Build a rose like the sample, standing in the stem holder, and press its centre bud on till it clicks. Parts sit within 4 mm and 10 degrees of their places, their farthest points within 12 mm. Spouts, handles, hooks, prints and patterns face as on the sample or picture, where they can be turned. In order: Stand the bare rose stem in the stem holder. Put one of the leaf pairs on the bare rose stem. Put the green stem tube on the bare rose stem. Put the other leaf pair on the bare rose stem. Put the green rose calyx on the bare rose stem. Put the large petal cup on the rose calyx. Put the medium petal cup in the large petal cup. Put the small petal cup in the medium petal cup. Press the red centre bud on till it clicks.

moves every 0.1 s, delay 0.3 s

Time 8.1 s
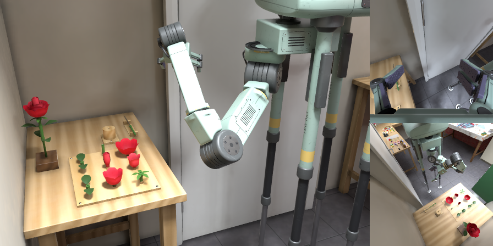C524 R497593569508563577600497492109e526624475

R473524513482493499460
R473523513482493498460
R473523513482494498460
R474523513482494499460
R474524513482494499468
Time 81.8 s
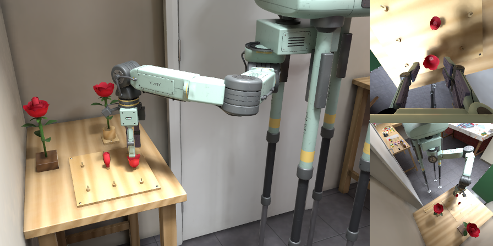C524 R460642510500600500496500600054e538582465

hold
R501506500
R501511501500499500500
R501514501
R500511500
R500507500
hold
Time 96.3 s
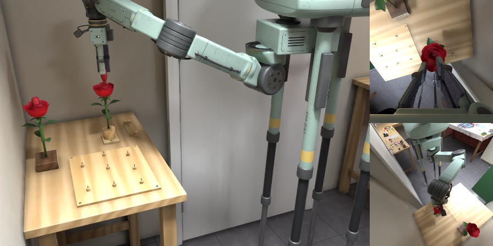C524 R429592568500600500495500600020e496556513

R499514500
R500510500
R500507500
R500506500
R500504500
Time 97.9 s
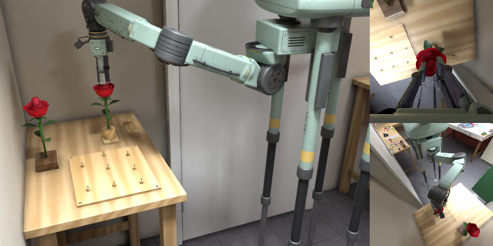C524 R428602569500600500495500600020e495561512

hold
hold
hold
R499507499
R499504499
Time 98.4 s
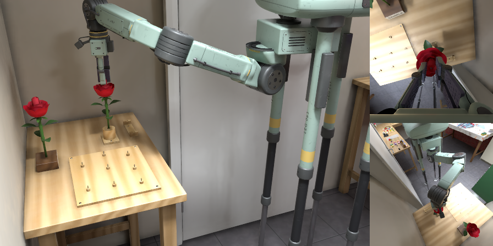C524 R428602569500600500495500600020e495561512

R499500499
R500496500
R500494500
R500493500
hold
hold
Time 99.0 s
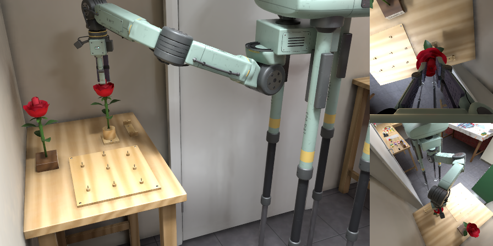C524 R428601569500600500495500600020e495560512

hold
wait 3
R500503499499500500509
R501505498
R501506499
R500505500
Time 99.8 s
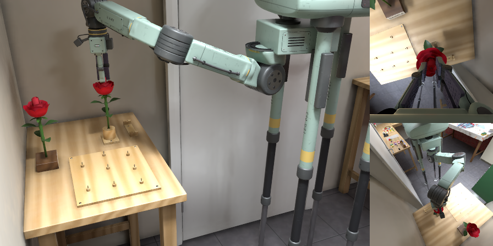C524 R428600569500600500495500600020e495560512

hold
hold
hold
R500502500500500500514
hold
hold
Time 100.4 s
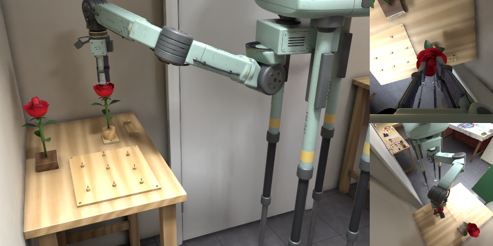C524 R428602569500600500495500600020e495561512

hold
R500499500
hold
hold
hold
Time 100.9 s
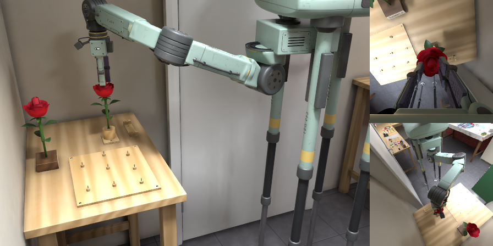C524 R428602569500600500495501600035e495561512

R500495500500500500526
R501489500
R504480500500501502500
R509473500500501504540
R521474500500501508540
R534479500500501513540e524490468
R540484500500501515540e525499463
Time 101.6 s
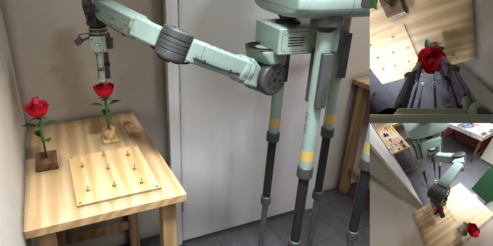C524 R430595569497600500496500600054e497557511

R541486500500501516540e526500465
R538489500500501514540e519506472
R533490500500501512500e514508478
R523493500500501508500
R514496500500501505500
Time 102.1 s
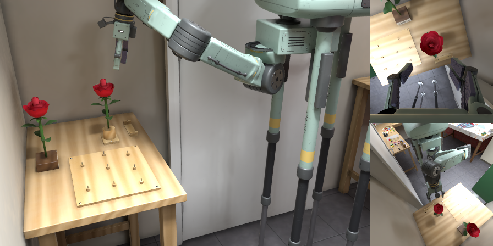C524 R447586569473596499497500600094e510555495

R506499500
R502500500
hold
R500500500500500500500
hold
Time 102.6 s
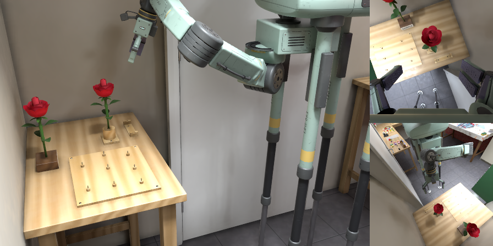C524 R456583569462593500499500600120e513556490

hold
hold
hold
hold
hold
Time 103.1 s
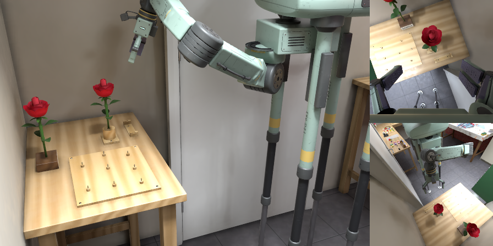C524 R456583569462593500499500600120e513556490

hold
hold
hold
hold
hold
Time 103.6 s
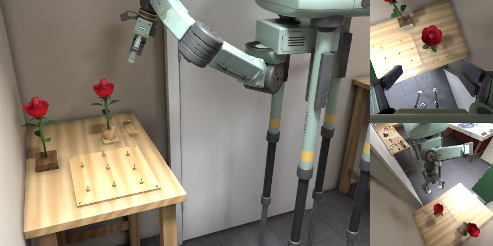C524 R456583569462593500499500600120e513556490

done
